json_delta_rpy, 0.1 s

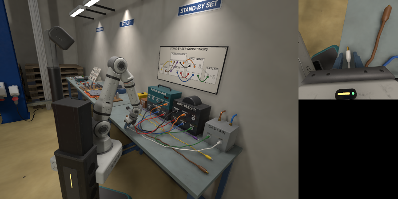R 349 -74 16, 20 45 -87, 92 -40 1, 32. Base. Camera -637 -457 616, 93 19 -31, 23 -97 7

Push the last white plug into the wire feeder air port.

{"arm": {"position": {"x": 0.1, "y": 0.1, "z": -0.8}, "grip": 0.00}}
